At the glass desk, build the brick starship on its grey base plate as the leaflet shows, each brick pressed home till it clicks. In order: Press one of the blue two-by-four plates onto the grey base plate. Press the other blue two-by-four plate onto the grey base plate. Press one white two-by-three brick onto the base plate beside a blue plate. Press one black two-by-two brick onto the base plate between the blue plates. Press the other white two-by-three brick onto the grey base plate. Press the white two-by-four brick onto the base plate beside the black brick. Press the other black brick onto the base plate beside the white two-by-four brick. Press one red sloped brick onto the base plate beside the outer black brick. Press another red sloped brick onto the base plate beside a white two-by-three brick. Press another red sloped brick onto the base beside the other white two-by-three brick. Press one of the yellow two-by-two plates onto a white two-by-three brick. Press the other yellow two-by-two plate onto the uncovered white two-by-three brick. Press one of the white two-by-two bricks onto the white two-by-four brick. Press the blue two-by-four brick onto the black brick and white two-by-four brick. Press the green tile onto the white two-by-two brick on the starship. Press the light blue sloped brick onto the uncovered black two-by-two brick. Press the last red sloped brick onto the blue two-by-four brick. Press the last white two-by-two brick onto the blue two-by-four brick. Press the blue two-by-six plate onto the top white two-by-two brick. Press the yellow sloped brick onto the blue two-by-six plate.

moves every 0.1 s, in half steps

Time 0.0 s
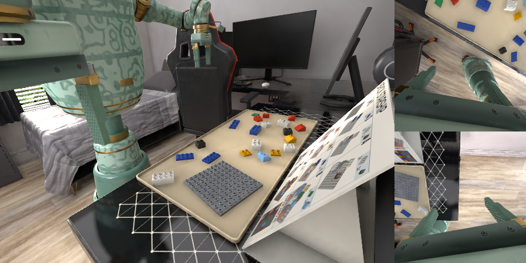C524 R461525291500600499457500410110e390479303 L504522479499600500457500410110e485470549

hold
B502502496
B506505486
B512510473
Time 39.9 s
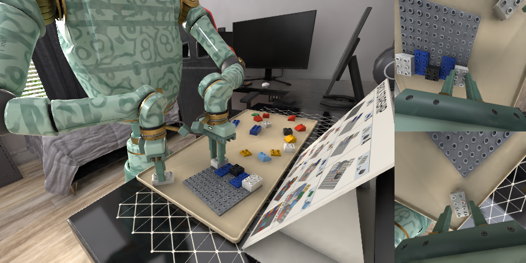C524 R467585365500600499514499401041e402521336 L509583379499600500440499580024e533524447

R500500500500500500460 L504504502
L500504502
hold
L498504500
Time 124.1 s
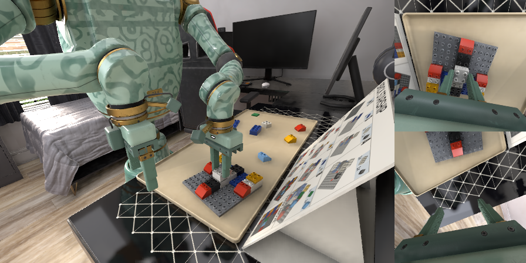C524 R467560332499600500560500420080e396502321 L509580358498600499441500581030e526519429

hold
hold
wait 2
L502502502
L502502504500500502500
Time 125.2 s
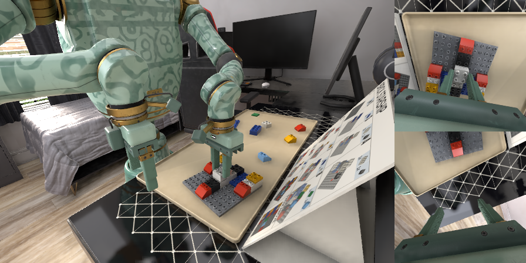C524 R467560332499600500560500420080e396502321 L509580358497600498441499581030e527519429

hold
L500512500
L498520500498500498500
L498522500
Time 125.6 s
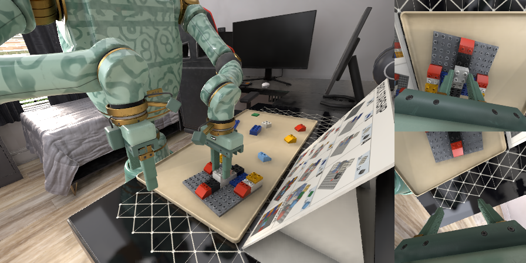C524 R467560332499600500560500420080e396502321 L509581358497600498441500581030e526519429

L500528500
L500530500
hold
hold
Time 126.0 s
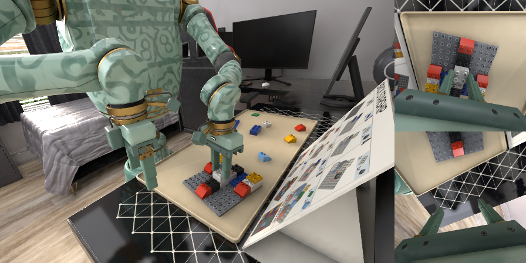C524 R467560333500600500560500420080e396502321 L509581358497600499441499581030e526519429

L500516502
L498504500498498500511
L498500500
hold
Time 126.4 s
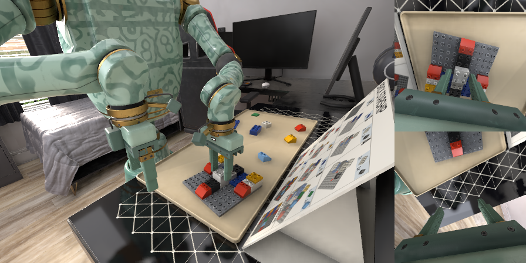C524 R467560332499600500560500420080e396502321 L509582358497600499440499580041e526519429

L500494502
L500494502
L502484504
L507472512
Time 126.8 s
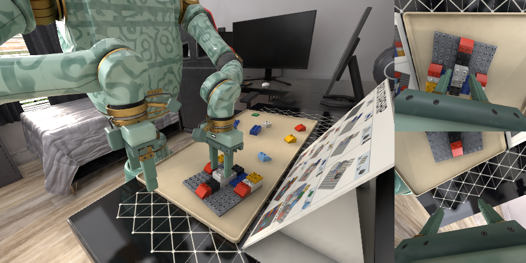C524 R467560332499600500560500420080e396502321 L509579359497600498440500580041e527519430

L516470529500496500500
L525474547500494500500
L538482566502492500500
L547488581502490500500
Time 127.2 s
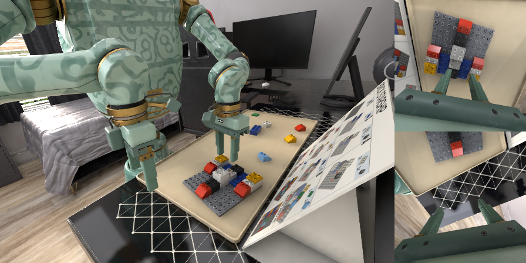C524 R467560332499600500560500420080e396502321 L516574370498600498436500577041e535519439

L550494591502490500500
L552500597502488500500
L554504597502488500500
L554506597502488500500
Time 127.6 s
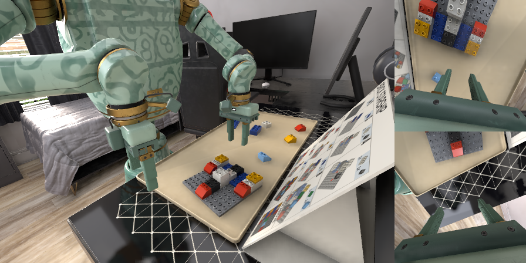C524 R467560332499600500560500420080e396502321 L528574391498600498430500571041e545518460

L554508597502490500500
L554508595502490500500
L554510595502488500500e510476596
L554510595502488500500
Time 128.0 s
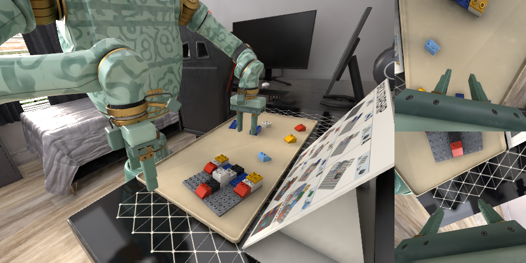C524 R467560332499600500560500420080e396502321 L540576412499600499424500565041e549513481

L554512597500488500500
L554512595500488500500
L550510587502490500500
L545508579502492500500
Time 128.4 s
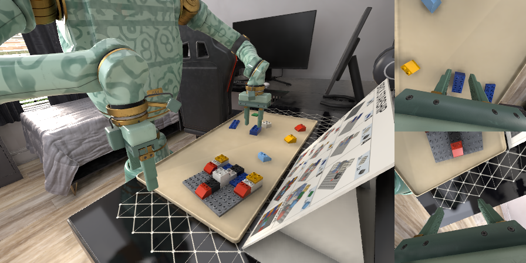C524 R467560332499600500560500420080e396502321 L551578431499600499419500559041e551504499

L536508562500492500500
L525506545500494500500
L514504527
L505502512
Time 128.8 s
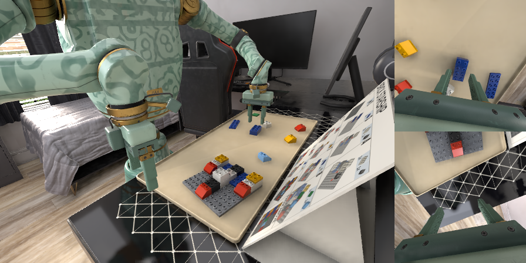C524 R467560332499600500560500420080e396502321 L556579440499600499417499556041e550498507

hold
hold
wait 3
L500510500
L500520502
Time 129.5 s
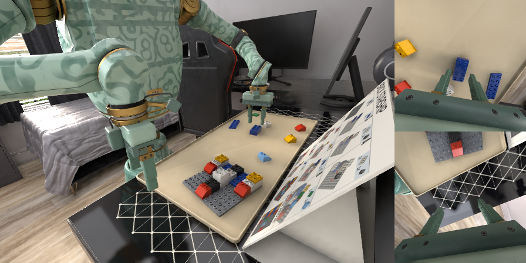C524 R467560332499600500560500420080e396502321 L556581440499600499417499556041e550498507

L500524502
L500522500
L500516500
L498510500500500500460
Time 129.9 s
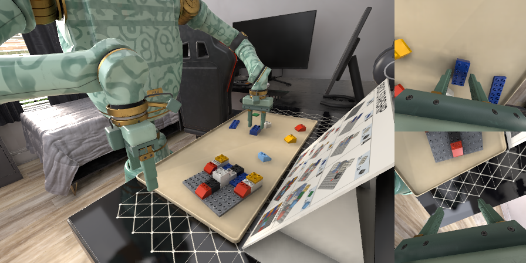C524 R467560332499600500560500420080e396502321 L556585440499600499417499556041e549501506

hold
hold
hold
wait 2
L498480498
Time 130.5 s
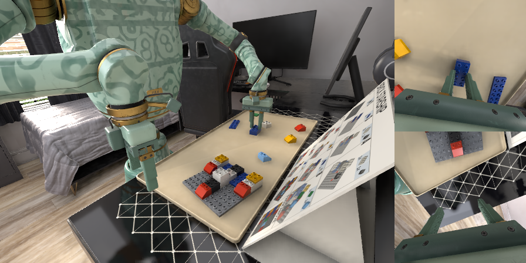C524 R467560332499600500560500420080e396502321 L556585440499600499417499556024e549501506

L496460492
L489454479500502500500
L481458459500506500500
L468466436500510500500
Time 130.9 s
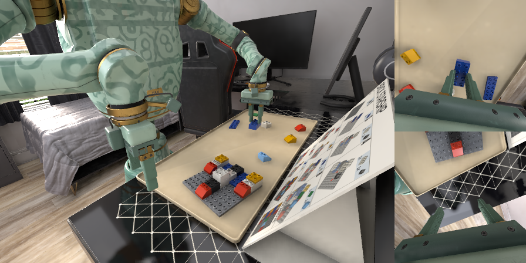C524 R467560332499600500560500420080e396502321 L553576433499600499419500558024e551499504

L459472416500510500500
L454480407500512500500
L452486403500512500500
L450490403500512500500
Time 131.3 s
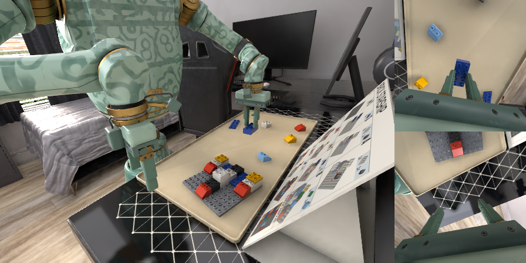C524 R467560332499600500560500420080e396502321 L543572413499600500424499565024e551509487

L450494403500514500500
L452496403500514500500
L452498403498512500500
L452500403498512500500e470524402
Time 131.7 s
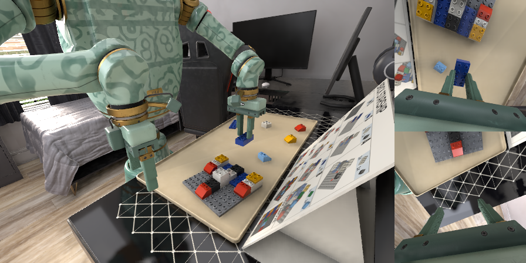C524 R467560332499600500560500420080e396502321 L532572392498600500431499573024e548515465

L452500405498514500500
L452500405498514500500
L454500411498512500500
L461502428498508500500
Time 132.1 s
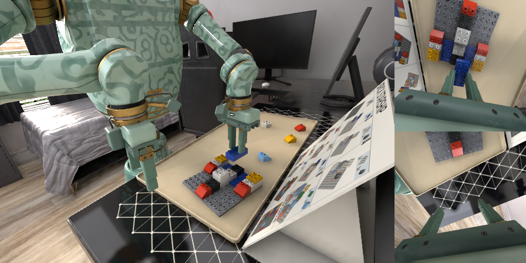C524 R467560332499600500560500420080e396502321 L522572372498600500439499579024e540517444

L473502446498506498500
L486502469
L493500488500502500500
L498500498
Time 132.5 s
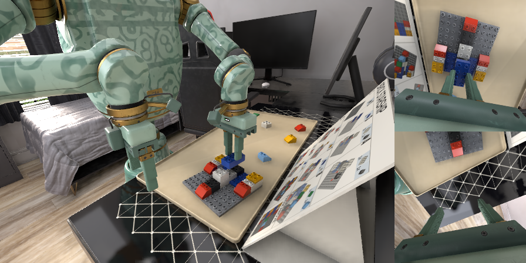C524 R467560332499600500560500420080e396502321 L519572366499600500440499580024e536517436

hold
hold
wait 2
L500508500
L500518500
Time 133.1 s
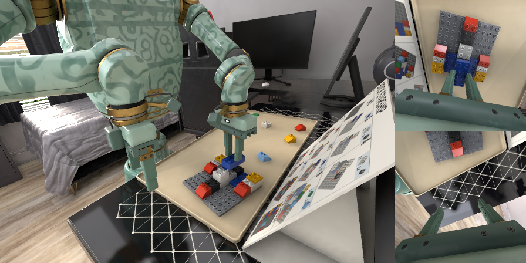C524 R467560332499600500560500420080e396502321 L519574366498600500440499580024e535517436

L498522500
L500520502
L500516502
L498510500
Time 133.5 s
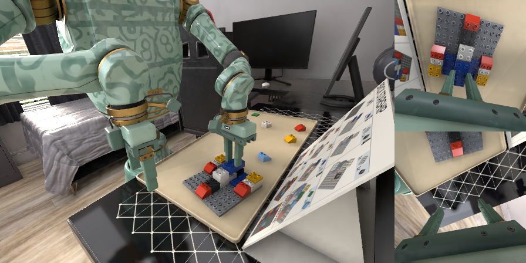C524 R467560332499600500560500420080e396502321 L519578366498600500440499580024e534518437

L496506498
L494502498
L498500498
L500500496
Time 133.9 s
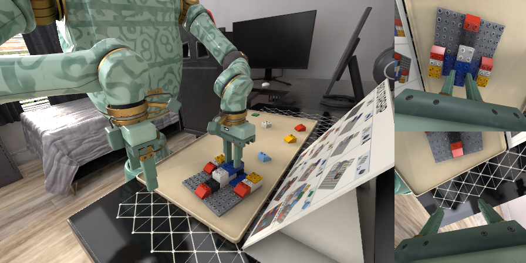C524 R467560332499600500560500420080e396502321 L518578365498600500440499580024e533518436

L500500500
L500502504498500500500
L500510504
L500520502
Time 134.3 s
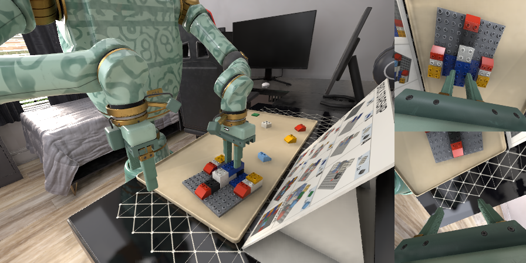C524 R467560332499600500560500420080e396502321 L518579365498600499440500580024e533519437

L500526502
L500528502
L500530502
hold
hold
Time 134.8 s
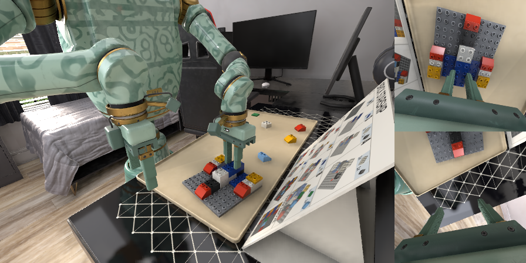C524 R467560332500600500560500420080e396502321 L518579365498600499441500580024e533519436

L500516502
L500504502500500500511
L500500502
hold
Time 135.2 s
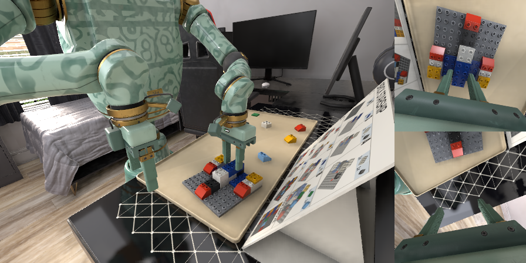C524 R467560332499600500560500420080e396502321 L518580365498600499441499580035e533519436

L500496502
L500494502
L505486510500502500500
L510480523500508500500
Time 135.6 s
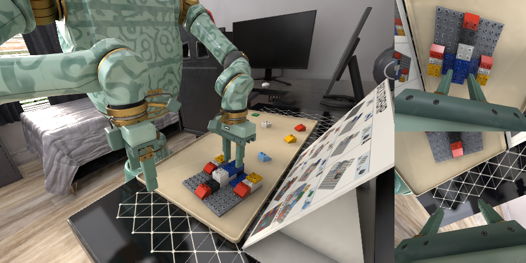C524 R467560332499600500560500420080e396502321 L519577367498600499442500581035e534519437

L519478545500514500500
L526480566500520500512
L533484584502526500500
L538490596502530500500e538496592
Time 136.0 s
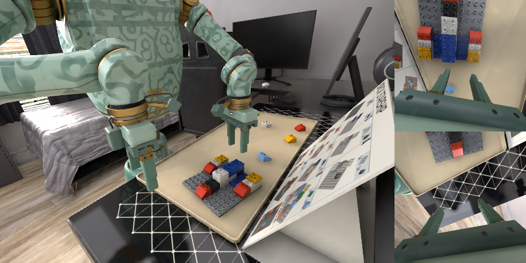C524 R467560332499600500560500420080e396502321 L525573382499600499456500590047e542518450

L541494602500532500500
L541496604500532500500
L541500604502534500500
L543502602502532500500
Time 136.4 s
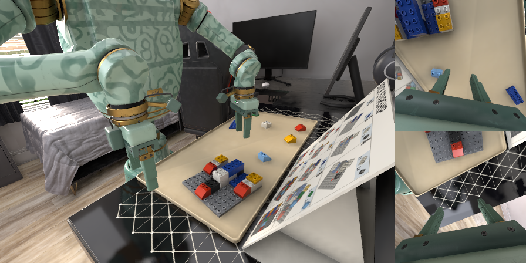C524 R467560332499600500560500420080e396502321 L534573404499600499479501598047e549514472

L543504602502532500500
L541506602502532500500
L541506602500532500500
L541508602500532500500
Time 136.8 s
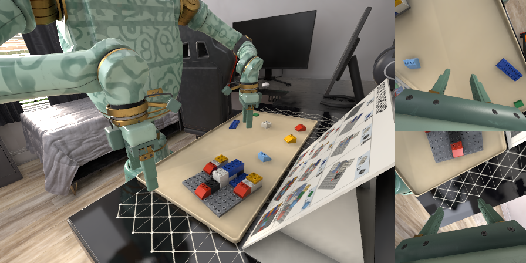C524 R467560332499600500560500420080e396502321 L543574426499600499503501600047e552505494

L541508602500532500500
L541508602502532500500
L543506602502532500500
L541508602500532500500
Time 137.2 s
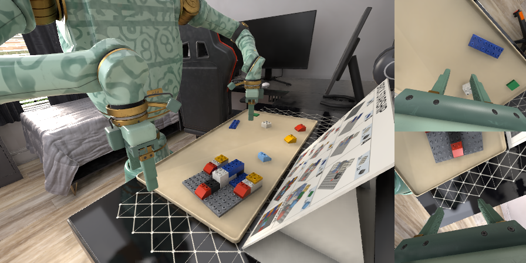C524 R467560332499600500560500420080e396502321 L553576448499600500527500596047e551490511

L541508602500532500500
L541508602500532500500
L541508602500534500500
L541506602500534500500
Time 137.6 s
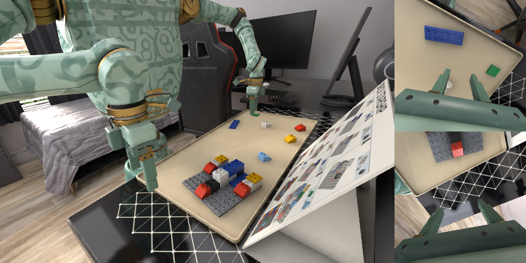C524 R467560332499600500560500420080e396502321 L561578470499600500550501587047e550474520

L538506598502532500500
L538504592502528500500
L531504574500524500500
L522502555500518498500
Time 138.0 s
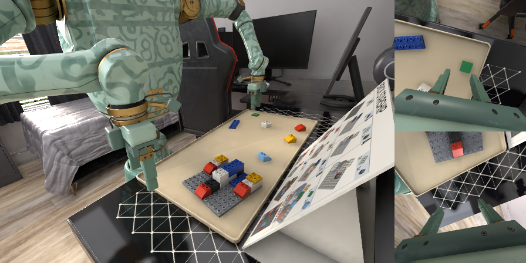C524 R467560332499600500560500420080e396502321 L569579488499600500566501575047e549464522

L510502531500510498500
L505502514500504500500
hold
hold
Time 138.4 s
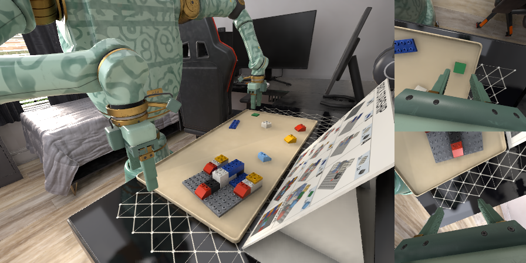C524 R467560332499600500560500420080e396502321 L570580491500600500568500573047e548463523

hold
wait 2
L500516500
L500534500
L500542500
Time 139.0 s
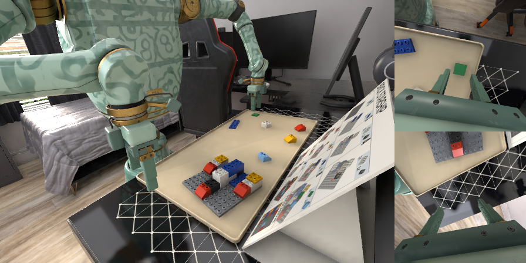C524 R467560332499600500560500420080e396502321 L570583491499600500568501573047e549467522

L500542500
L498530500
L498514500500500500460
L500504500500500500460
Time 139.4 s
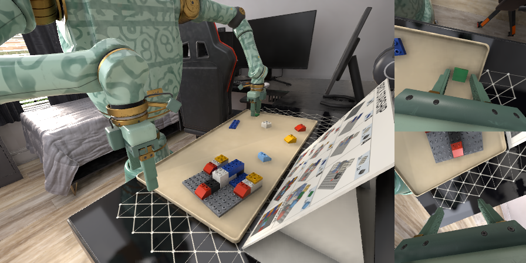C524 R467560332499600500560500420080e396502321 L570590491499600500568501573032e549473522

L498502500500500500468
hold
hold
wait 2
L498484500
